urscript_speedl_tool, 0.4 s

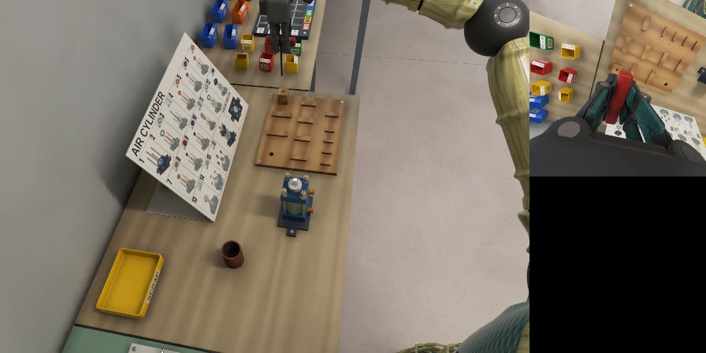R -1 691 902, 0 100 -1, -15 -1 -99, 16. Base. Camera 921, -5 83 56, 100 7 0

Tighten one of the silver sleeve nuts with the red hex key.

speedl(in_tool([0.017, 0.150, -0.130, 0.01, 0.01, -0.99]), a=5)
rq_move(255)
set_base([0.000, 0.000, 0.000])
